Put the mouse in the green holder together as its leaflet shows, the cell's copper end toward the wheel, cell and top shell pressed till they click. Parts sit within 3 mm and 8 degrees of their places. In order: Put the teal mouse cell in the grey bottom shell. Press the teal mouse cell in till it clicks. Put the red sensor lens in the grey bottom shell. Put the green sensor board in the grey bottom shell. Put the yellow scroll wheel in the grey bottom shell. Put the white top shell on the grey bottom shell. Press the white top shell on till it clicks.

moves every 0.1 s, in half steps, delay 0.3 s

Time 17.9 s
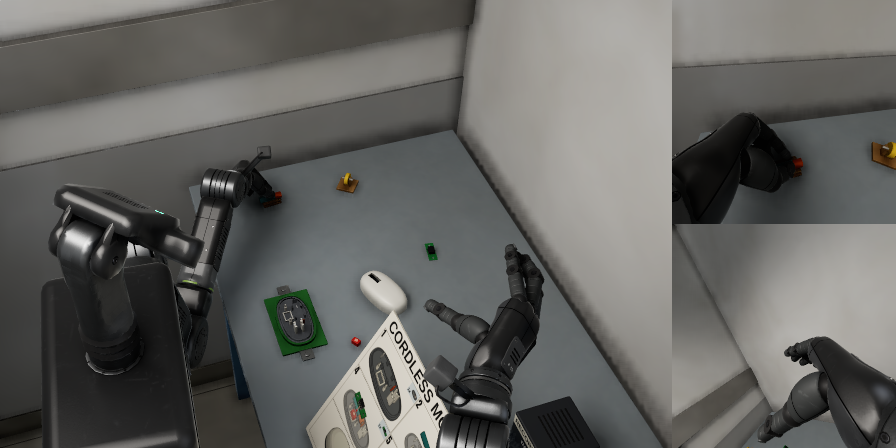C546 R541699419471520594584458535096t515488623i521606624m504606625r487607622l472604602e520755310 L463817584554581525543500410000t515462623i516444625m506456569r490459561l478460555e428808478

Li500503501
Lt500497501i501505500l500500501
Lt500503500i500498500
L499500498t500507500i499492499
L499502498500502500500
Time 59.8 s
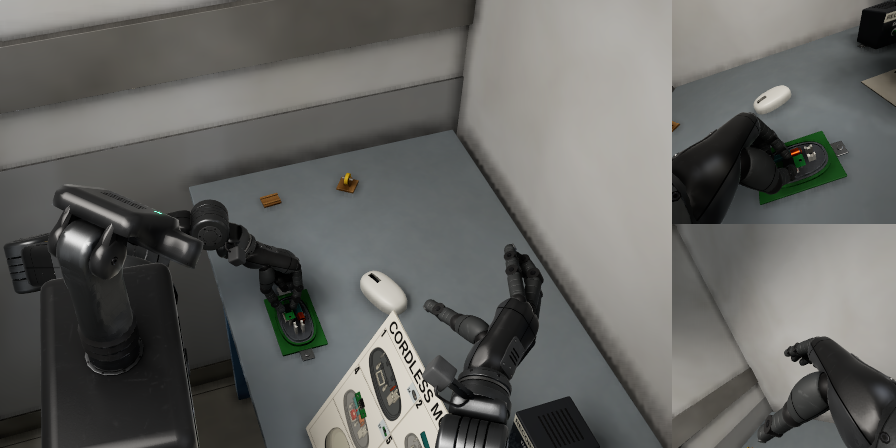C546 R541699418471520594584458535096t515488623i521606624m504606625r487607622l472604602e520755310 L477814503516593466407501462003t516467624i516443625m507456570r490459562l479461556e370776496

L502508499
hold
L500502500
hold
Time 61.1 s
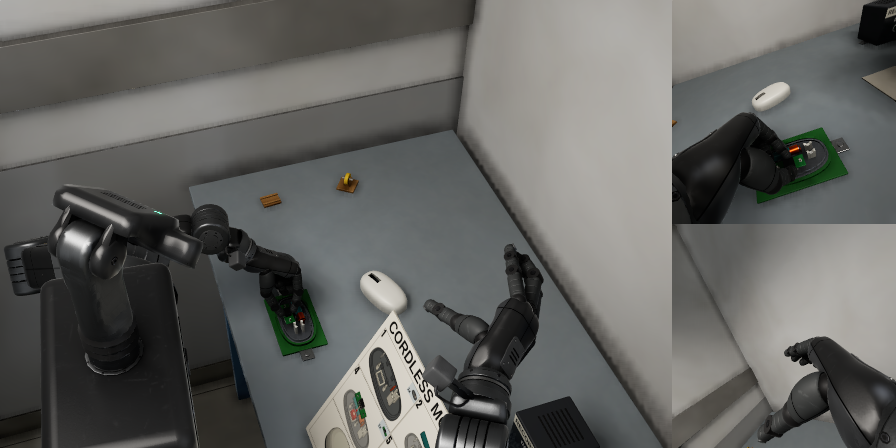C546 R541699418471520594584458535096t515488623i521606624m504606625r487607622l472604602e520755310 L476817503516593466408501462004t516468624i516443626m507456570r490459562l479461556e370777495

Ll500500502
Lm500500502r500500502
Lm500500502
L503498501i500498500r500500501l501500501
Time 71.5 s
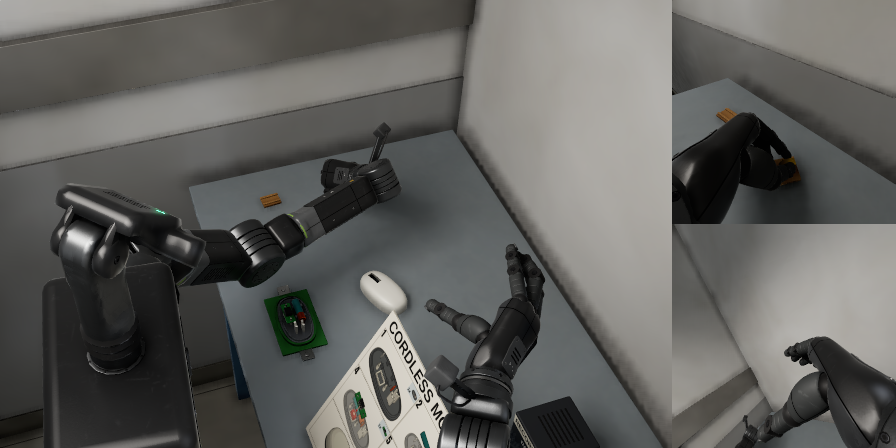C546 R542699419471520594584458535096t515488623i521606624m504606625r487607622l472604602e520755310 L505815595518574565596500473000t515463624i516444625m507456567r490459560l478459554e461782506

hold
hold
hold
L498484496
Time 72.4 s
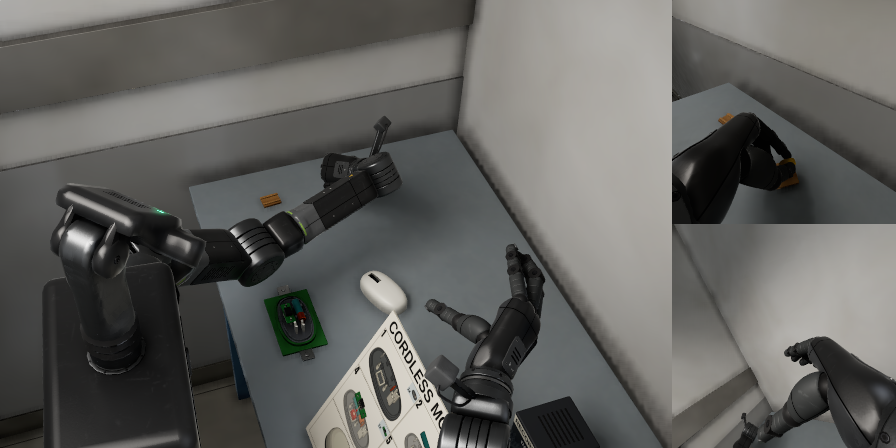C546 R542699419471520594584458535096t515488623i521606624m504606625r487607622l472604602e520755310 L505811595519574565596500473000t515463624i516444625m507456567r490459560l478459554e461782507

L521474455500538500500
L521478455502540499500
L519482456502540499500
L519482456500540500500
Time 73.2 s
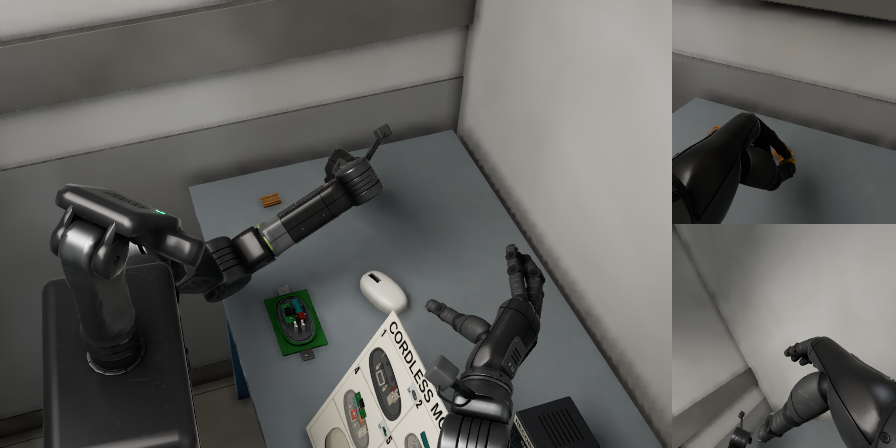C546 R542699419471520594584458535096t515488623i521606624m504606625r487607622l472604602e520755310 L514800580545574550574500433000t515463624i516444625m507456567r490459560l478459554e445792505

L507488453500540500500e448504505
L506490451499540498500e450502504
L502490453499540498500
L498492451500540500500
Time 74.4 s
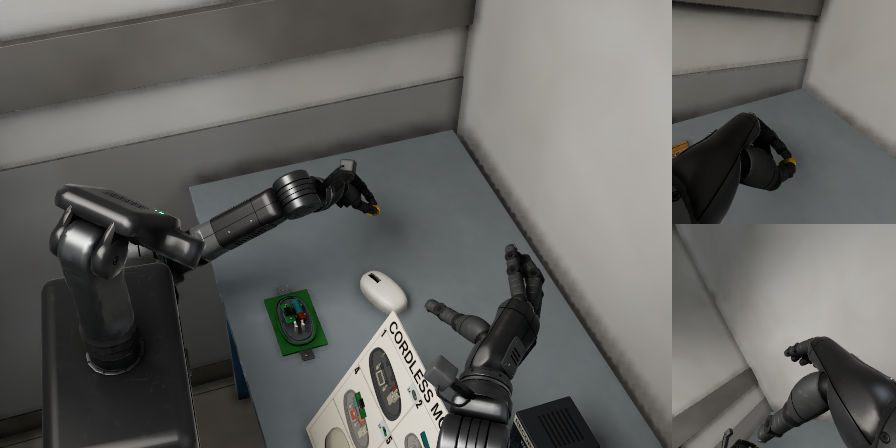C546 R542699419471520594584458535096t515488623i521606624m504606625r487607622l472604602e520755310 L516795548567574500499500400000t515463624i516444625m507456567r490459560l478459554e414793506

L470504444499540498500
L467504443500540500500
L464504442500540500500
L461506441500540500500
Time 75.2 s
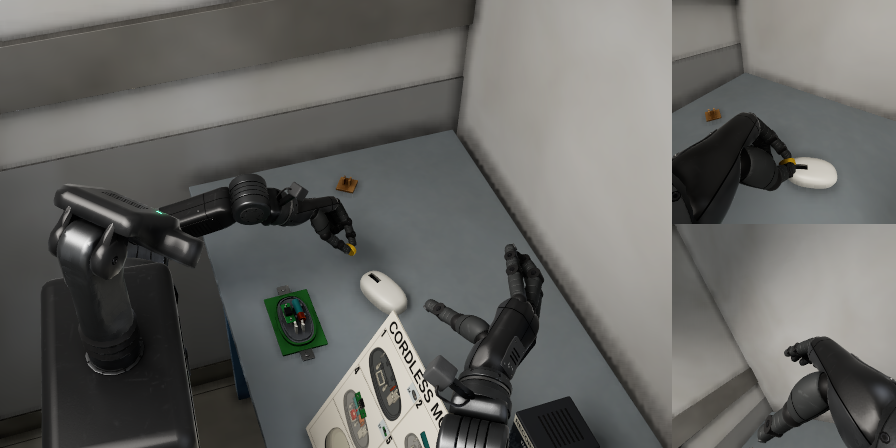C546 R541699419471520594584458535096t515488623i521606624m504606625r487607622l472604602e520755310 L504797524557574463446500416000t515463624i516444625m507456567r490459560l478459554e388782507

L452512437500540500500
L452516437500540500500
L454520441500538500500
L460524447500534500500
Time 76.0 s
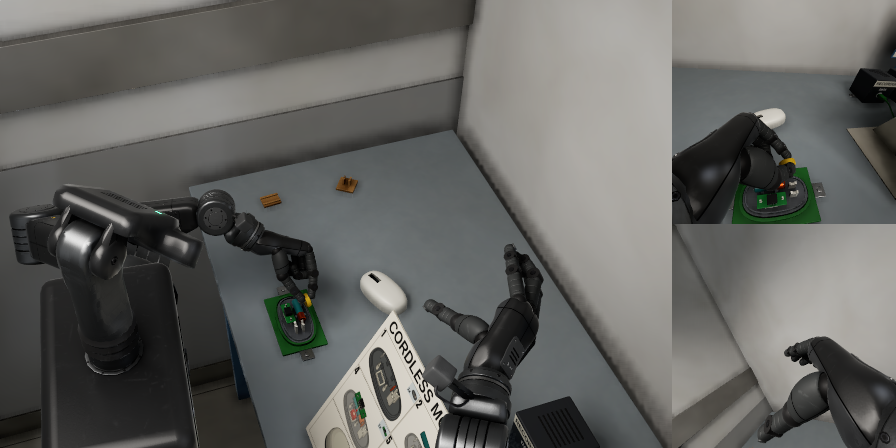C546 R541699419471520594584458535096t515488623i521606624m504606625r487607622l472604602e520755310 L484804499529574440410500456000t515463624i516444625m507456567r490459560l478459554e371768505

hold
hold
hold
hold
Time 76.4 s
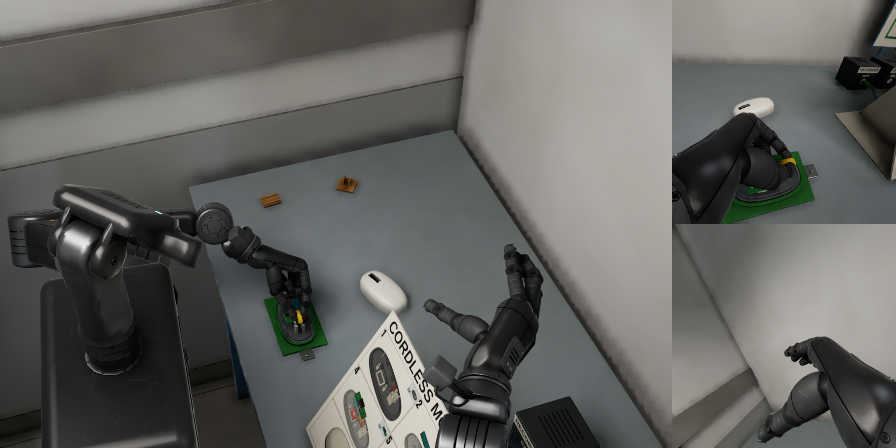C546 R541699419471520594584458535096t515488623i521606624m504606625r487607622l472604602e520755310 L482810495525574437407500463000t515463624i516444625m507456567r490459560l478459554e371769504

hold
L504500500
hold
hold
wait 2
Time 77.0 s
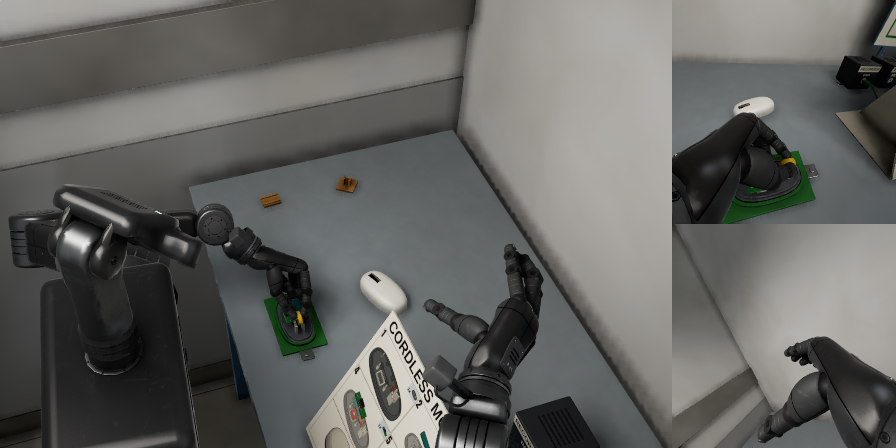C546 R541699418471520594584458535096t515488623i521606624m504606625r487607622l472604602e520755310 L482810495525574437407500463000t515463624i516444625m507456567r490459560l478459554e371769504

L499500498
L499502498
L499504498500498500500
L499506498
L501508497
L502508499
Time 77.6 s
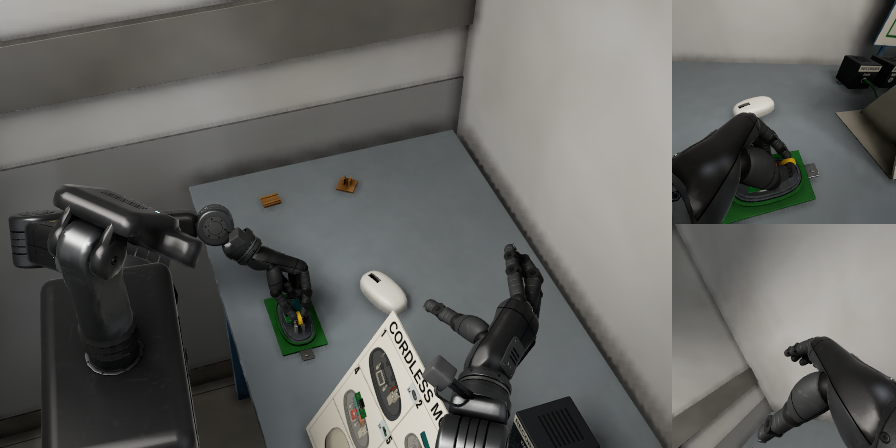C546 R541699419471520594584458535096t515488623i521606624m504606625r487607622l472604602e520755310 L482811495525574437407500463000t515463624i516444625m507456567r490459560l478459554e371770504

L502508499
L502508499
L502508499
L502506499
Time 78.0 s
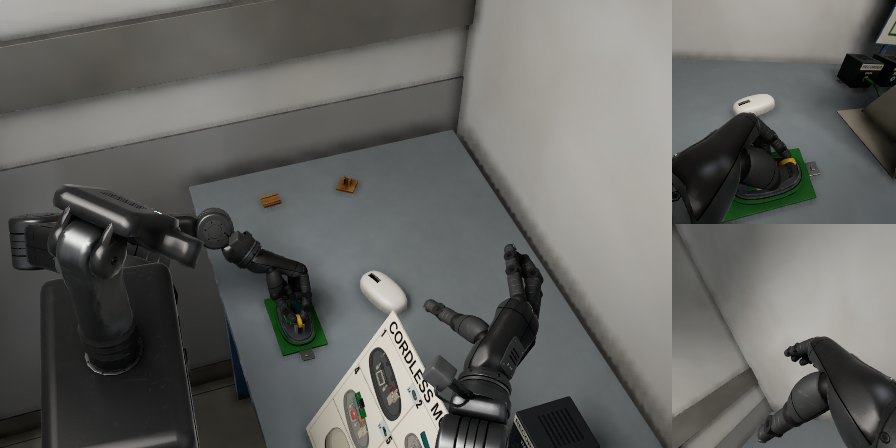C546 R541699419471520594584458535096t515488623i521606624m504606625r487607622l472604602e520755310 L482813495525574437407500462000t515463624i516444625m507456567r490459560l478459554e371770503

L500506500
hold
hold
hold
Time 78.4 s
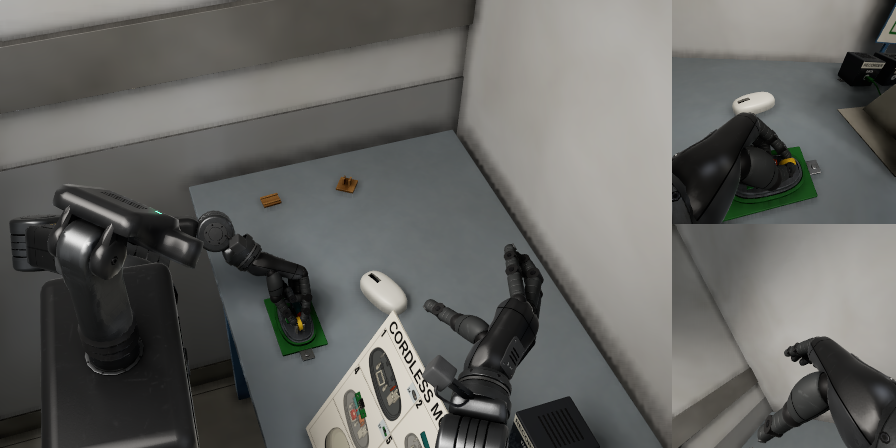C546 R541699419471520594584458535096t515488623i521606624m504606625r487607622l472604602e520755310 L482814495525574437407500462000t515463624i516444625m507456567r490459560l478459554e371771502

Lt501497499i500502499
Lt500499500i500501500
Lt500501500i500499500
Lt500502500i500499500
Lt500503500i500498500
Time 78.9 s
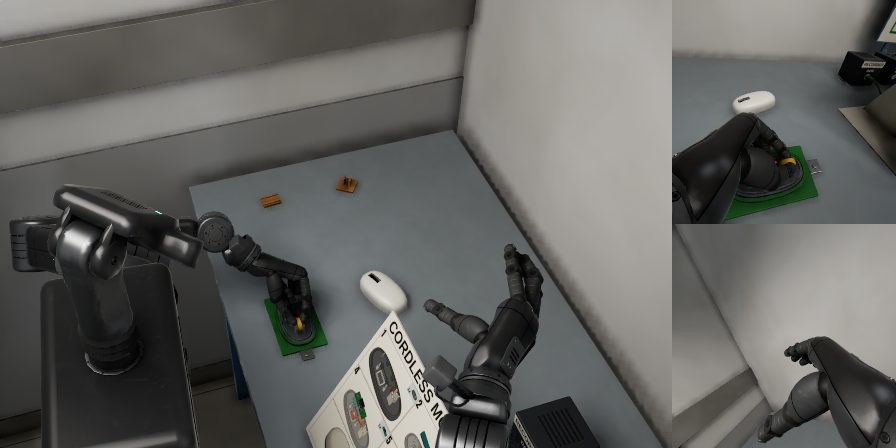C546 R541699419471520594584458535096t515488623i521606624m504606625r487607622l472604602e520755310 L482815495525574437407500462000t515463624i516444625m507456567r490459560l478459554e371771502

Lt500503500i500497500
Lt500503500i500496500
Li499497500m500500502r500500502l500500502
Li499498500m500499503r500500503
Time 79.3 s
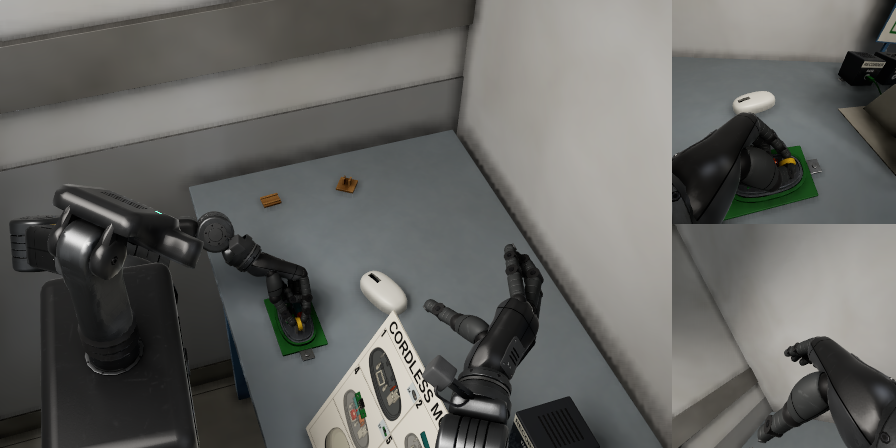C546 R541699419471520594584458535096t515488623i521606624m504606625r487607622l472604602e520755310 L482815495525574437407500462002t515466624i516442626m507456567r490459560l478459554e371771502

Lm500499504r500500503
L502498499m500500502l500500502
L502494499m499500502r500500502e498492505
L502484499m499500502r500500502l500500502
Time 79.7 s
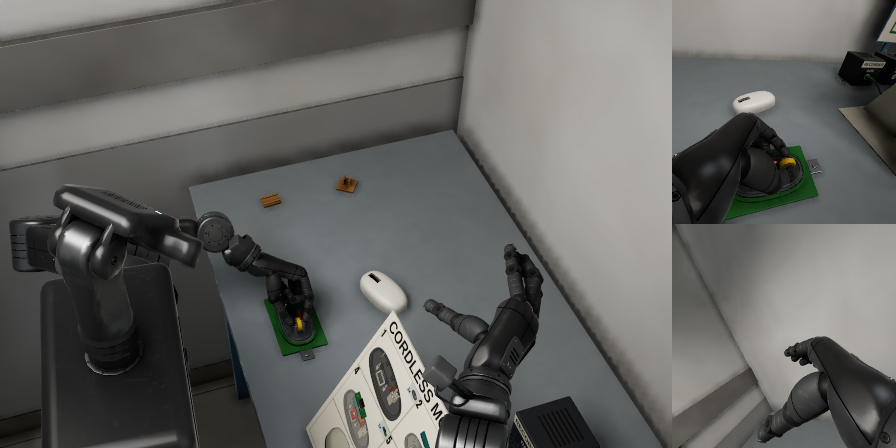C546 R541699419471520594584458535096t515488623i521606624m504606625r487607622l472604602e520755310 L481815495525574437407500462006t515468624i515439626m507456568r490459561l478459555e371771502

L500474500r500500502
L496468509m500500502
L491466525r500501501l501501501
L484470545m500501501r500501501
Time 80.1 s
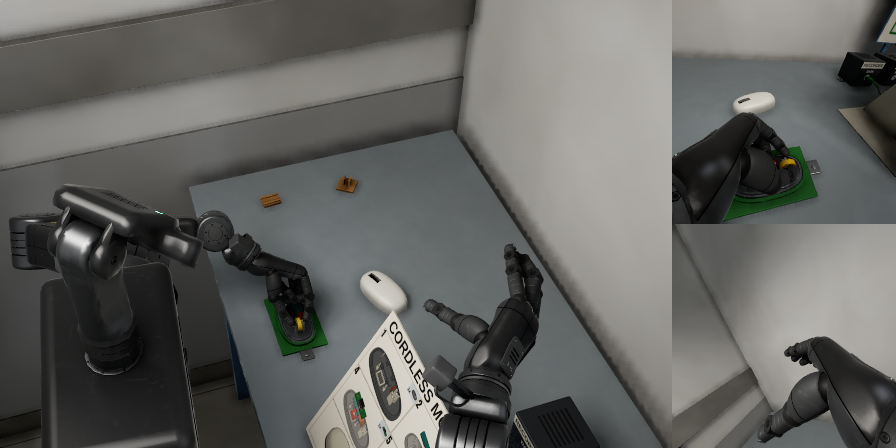C546 R541699419471520594584458535096t515488623i521606624m504606625r487607622l472604602e520755310 L482813495525574437407500462007t515468624i515438626m506455571r490459564l478460557e371770503

L477478562m500501501
L475484563l500501501
L482490551
L489494531
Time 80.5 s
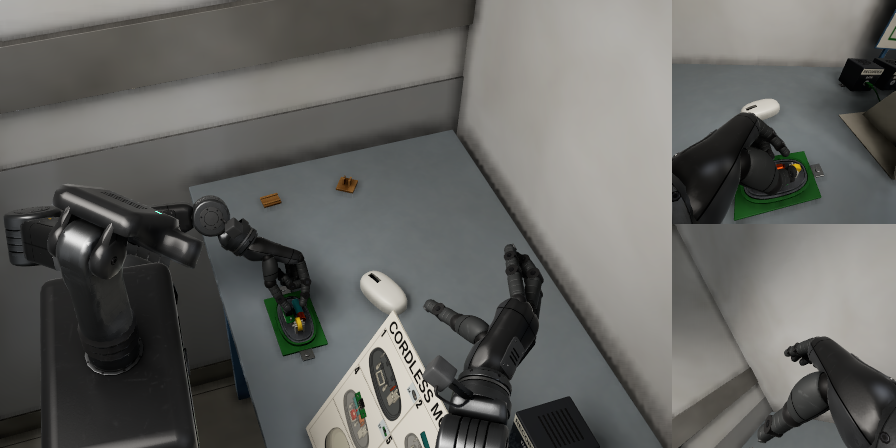C546 R541699418471520594584458535096t515488623i521606624m504606625r487607622l472604602e520755310 L479807500525574437407500462007t515468624i515438626m506456573r490460566l478460559e369767504

L498496513
hold
hold
hold
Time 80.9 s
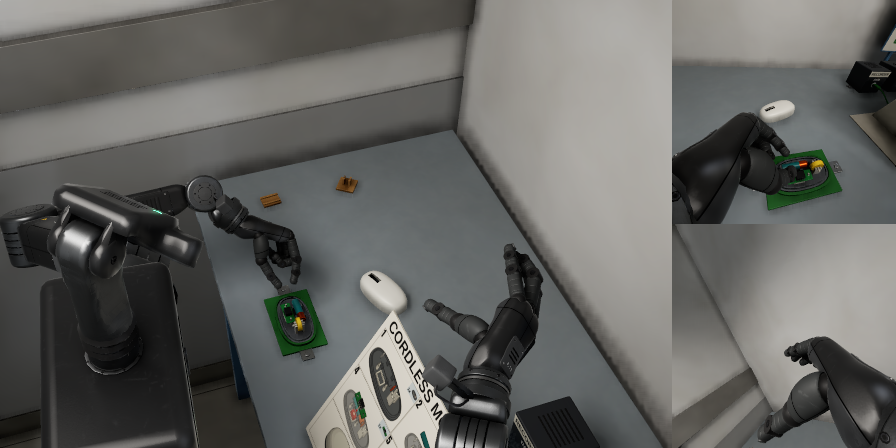C546 R541699419471520594584458535096t515488623i521606624m504606625r487607622l472604602e520755310 L475805511525574437407500462006t515468624i515438626m506456574r490460566l478461560e369767503

L515492503505498502500t500505500i500494500e507506505
L533486510509494504500t500511500i500489500e521512514
L561478520515488508500t500516500i499484500
L583476528521482509500t500518500i499483500
L600478534525478512500t500518500i500483500
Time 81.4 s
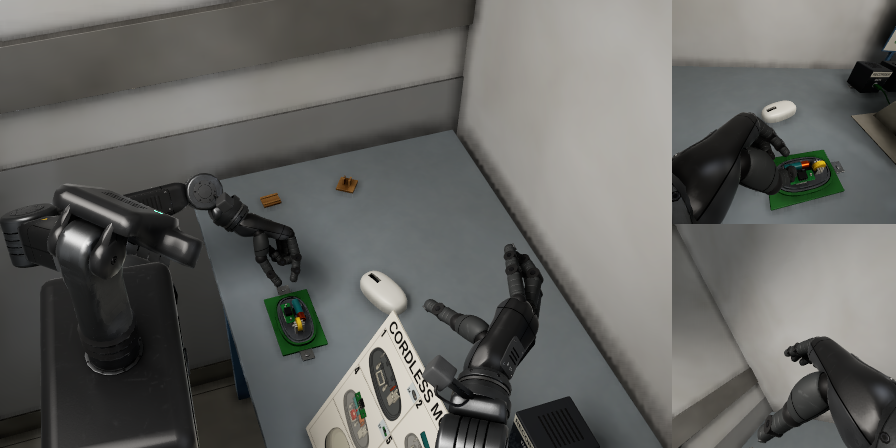C546 R541699419471520594584458535096t515488623i521606624m504606625r487607622l472604602e520755310 L477804512525575439408500461010t515471624i515436625m506456574r490460566l478461560e371768505

L609486537525476514500t500514500i500486500
L603496535524478514500
L597504532523480513500
L573508526519484510500
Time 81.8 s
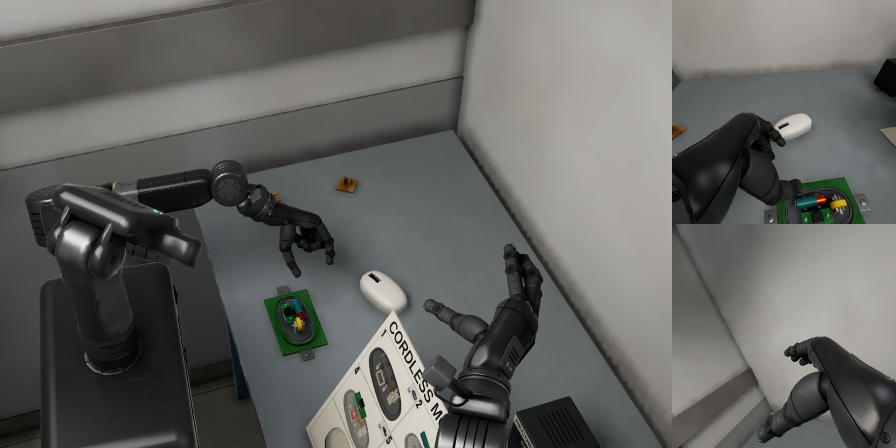C546 R541699419471520594584458535096t515488623i521606624m504606625r487607622l472604602e520755310 L491801518526583451412499452038t515490625i515417626m506456574r490460566l478461560e380764516

L549508519515488508500
L524506510e534478516
L508500502503496501500
hold
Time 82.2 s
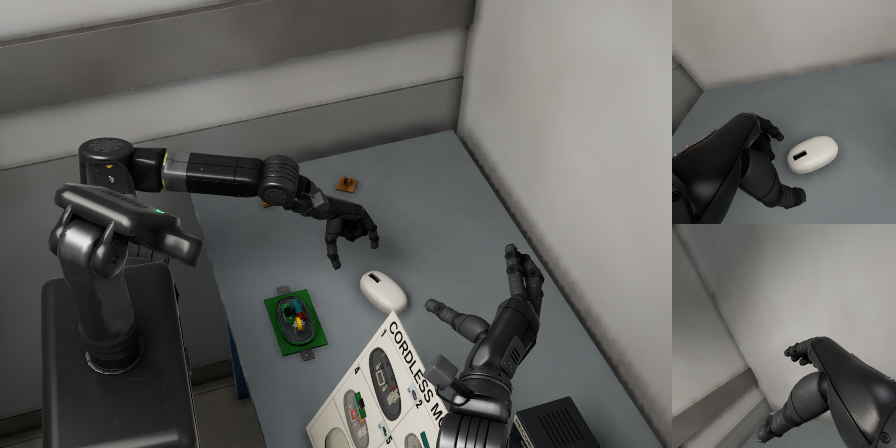C546 R542699419471520594584458535096t515488623i521606624m504606625r487607622l472604602e520755310 L510802525523592467419499441051t515498624i515408626m506456574r490460566l478461560e400752531

hold
hold
hold
hold
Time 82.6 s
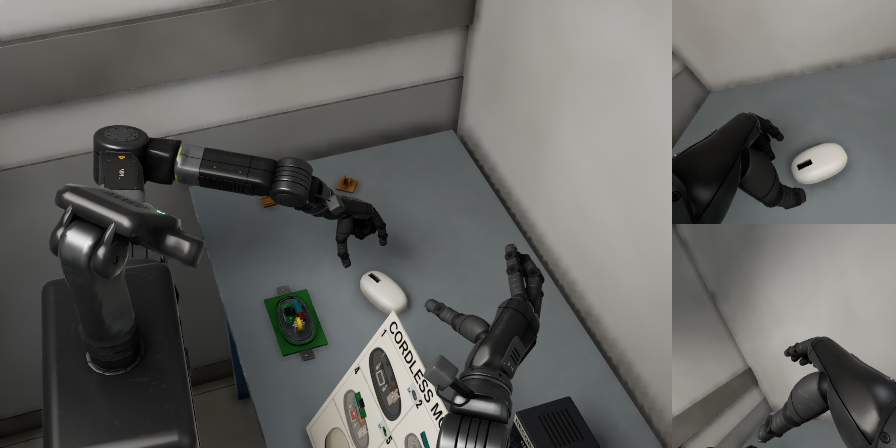C546 R541699419471520594584458535096t515488623i521606624m504606625r487607622l472604602e520755310 L513803527522593471421500438051t515498624i515408626m506456574r490460566l478461560e405749533

L498498496
hold
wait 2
L507504492
L513510486
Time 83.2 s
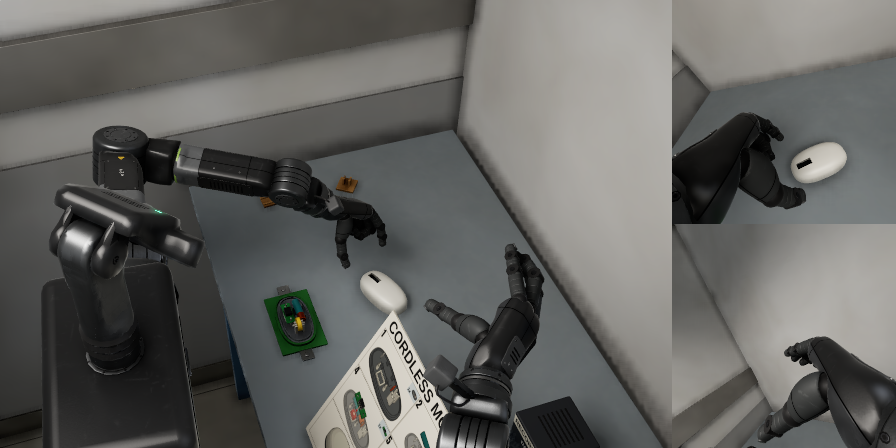C546 R541699419471520594584458535096t515488623i521606624m504606625r487607622l472604602e520755310 L513803526522593471421500438051t515498624i515408626m506456574r490460566l478461560e404749533

L524522478
L533528469500498500500
L536532465
L533532469
L522530477
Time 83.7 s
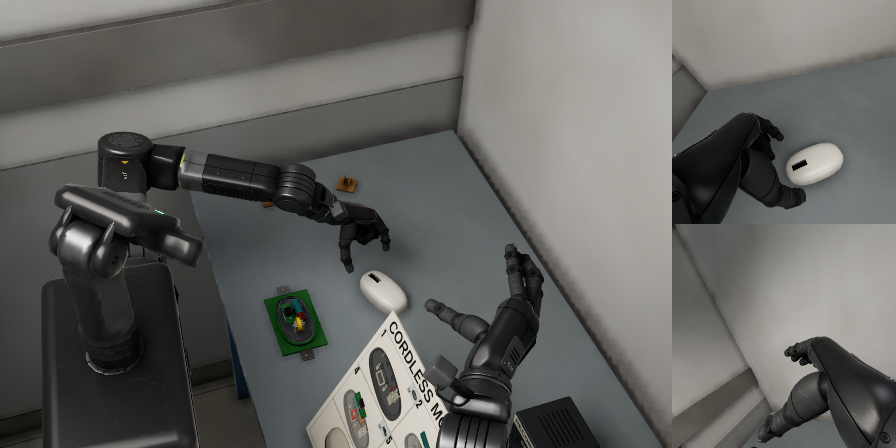C546 R541699419471520594584458535096t515488623i521606624m504606625r487607622l472604602e520755310 L515805524522593471421500438051t515498624i515408626m506456574r490460566l478461560e407754532

L511526487
L502524495
L501522497
L499522498
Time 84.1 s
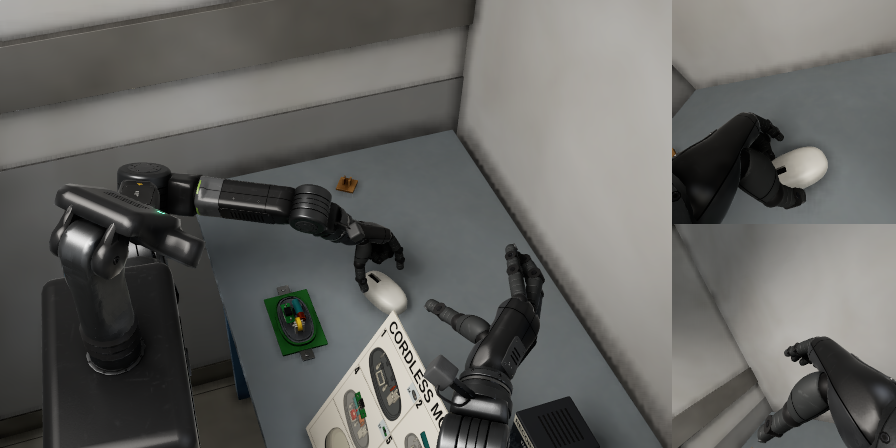C546 R542699419471520594584458535096t515488623i521606624m504606625r487607622l472604602e520755310 L522813518522593471422500438051t515498624i515408626m506456574r490460566l478461560e413768528

L499520498
L499516498
L499510498
hold
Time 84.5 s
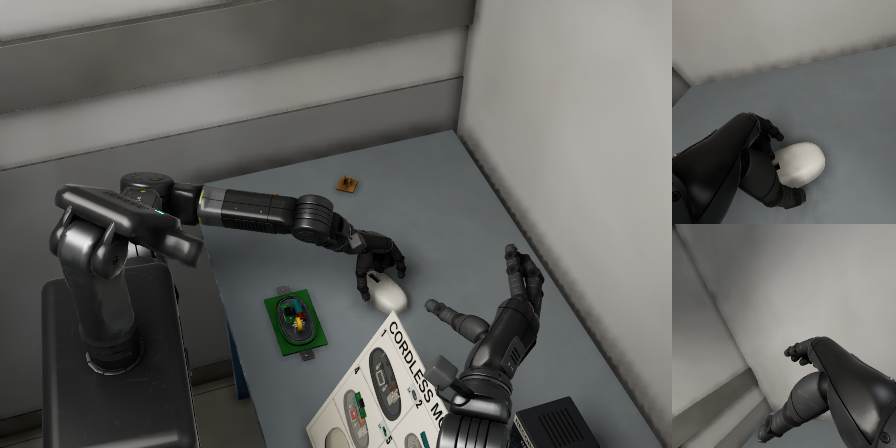C546 R542699419471520594584458535096t515488623i521606624m504606625r487607622l472604602e520755310 L522818518523593471422500438051t515498624i515408626m506456574r490460566l478461560e413770526

hold
hold
hold
hold
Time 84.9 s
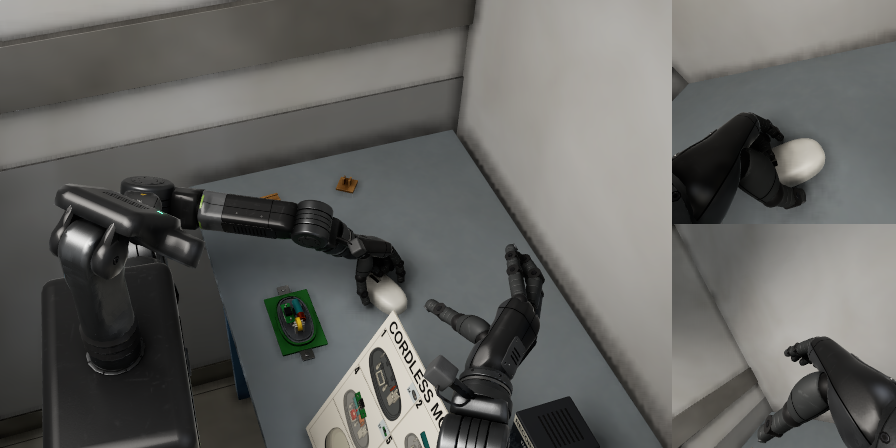C546 R542699419471520594584458535096t515488623i521606624m504606625r487607622l472604602e520755310 L522820518523593471422500437051t515498624i515408626m506456574r490460566l478461560e413771526

L500496500
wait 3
Lt500495500i500504500
hold
hold
Lt500496500i500504500
Lt500496500
Lt500496500i500504500
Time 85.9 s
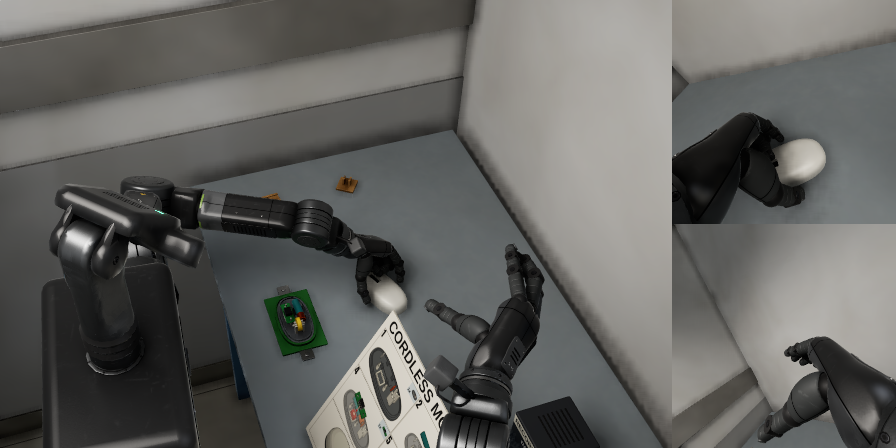C546 R542699419471520594584458535096t515488623i521606624m504606625r487607622l472604602e520755310 L522820518523593471422500437046t515495624i515411626m506456574r490460566l478461560e413771526

Lt500496500i500504500
Li500504500
Lt500497500i500504500
Lt500501500i501500500
Lt501493499i501507499m500500499r500500499l501499499
Lt501485498i501515498m500500497r500500497l501500497
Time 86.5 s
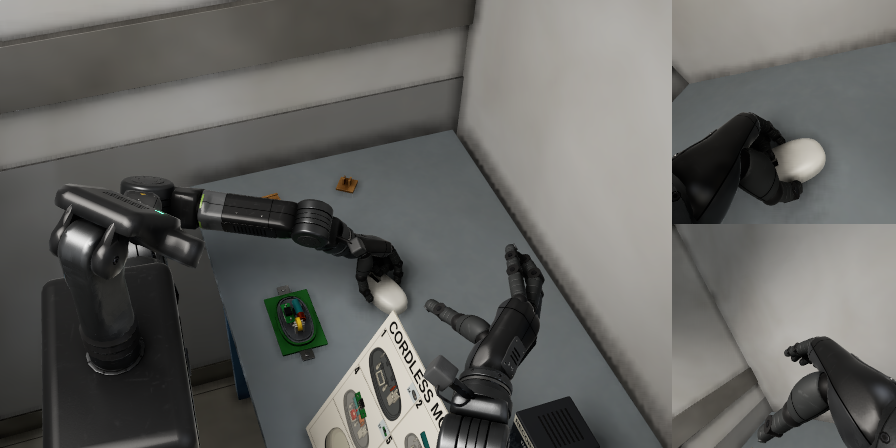C546 R542699419471520594584458535096t515488623i521606624m504606625r487607622l472604602e520755310 L522820518523593471422500437036t515488624i515418626m506456574r490460566l478461560e413771526

Lt501480497i501520497l501500497
Lm500500497r500500497l501500497
Lt501478497i502521497m500500497r500500497l501499497
Lm500500497
Lm500500497r500500497l500500498
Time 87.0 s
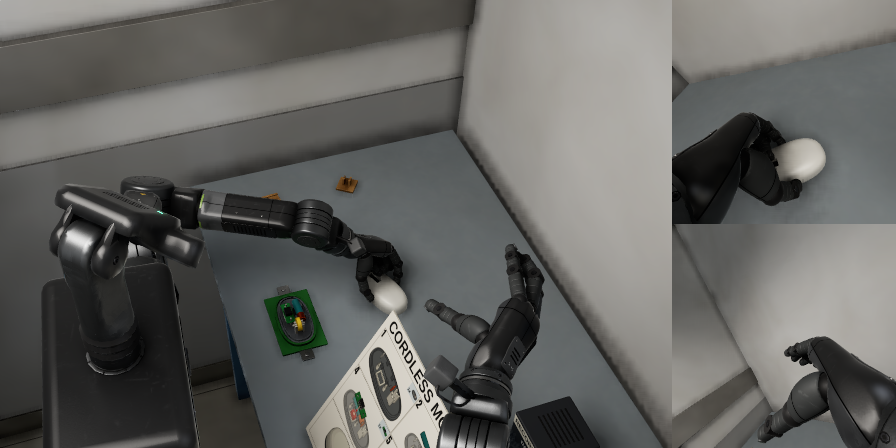C546 R542699419471520594584458535096t515488623i521606624m504606625r487607622l472604602e520755310 L522820518523593471422500437034t515487624i515420625m506456571r490460563l479461557e413771526

Lm500500497l500500498
Li502521496m500500497r500499497l500500498
hold
L499492498m500500497l500499499
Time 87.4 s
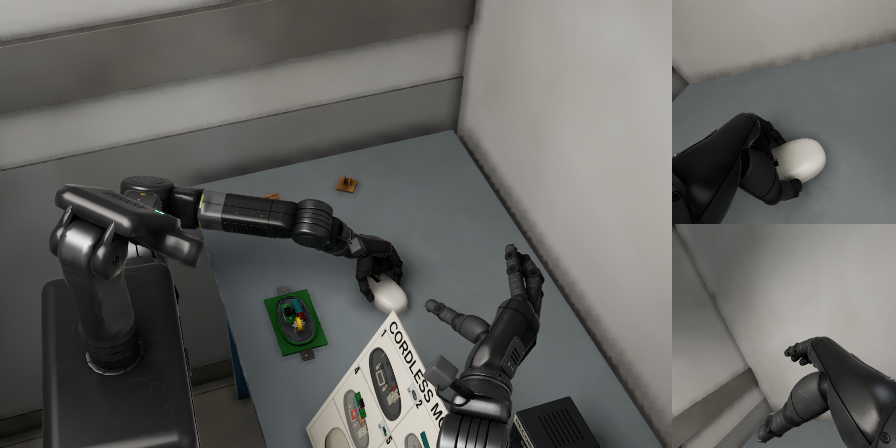C546 R541699419471520594584458535096t515488623i521606624m504606625r487607622l472604602e520755310 L522820518523593471422500437033t515486624i515420625m506456568r490460560l479460554e413771526

L499482498m500499498r499499498l500499499
L499464498500502500500
L498452496500506500500
L494448497500514500500m500500499r500498499l500499499
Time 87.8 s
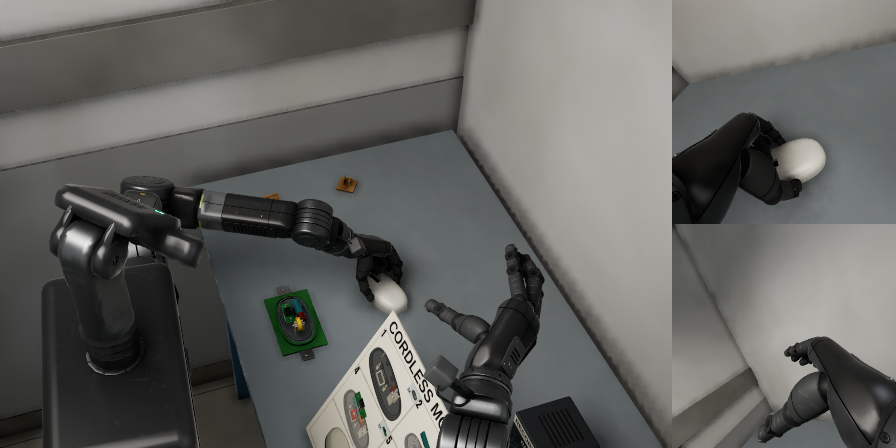C546 R542699419471520594584458535096t515488623i521606624m504606625r487607622l472604602e520755310 L522820518523593471422500437033t515486624i515420625m506456565r490459558l479460552e413771526

L491454496500522500500
L488464495500530500500
L487476493500536500500
L485482494500540500500
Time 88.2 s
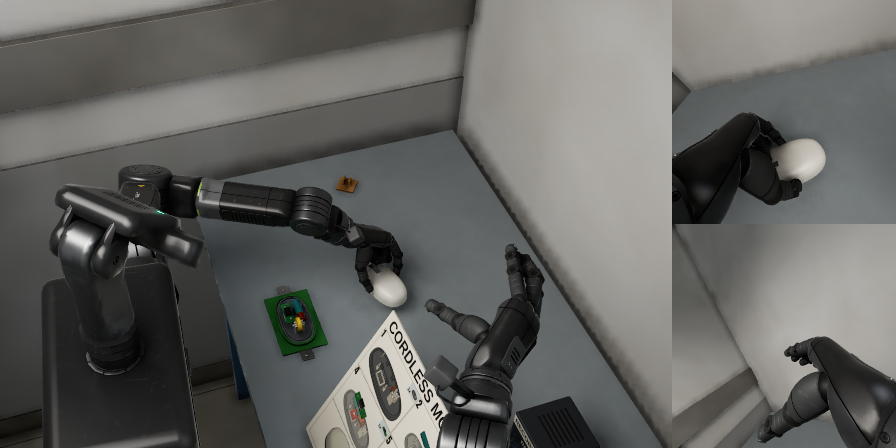C546 R542699419471520594584458535096t515488623i521606624m504606625r487607622l472604602e520755310 L522812518521593470419500441034t515486624i515420625m506455563r490458556l478459551e413765529

L485482494500540500500
L485482494500540500500
L485484492500540500500
L486486491500538500500
